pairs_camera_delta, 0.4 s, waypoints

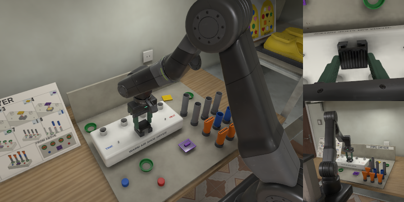R -36 92 851, -1 77 63, -82 35 -44, 53. Base. Camera 743, 0 -77 -63

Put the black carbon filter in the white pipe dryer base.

position x=+0 y=+7 z=+5 rotation rx=+0.0 ry=-0.2 rz=-0.4 grip=-4 | base forward=+0 left=+0 turn_left=+0.0
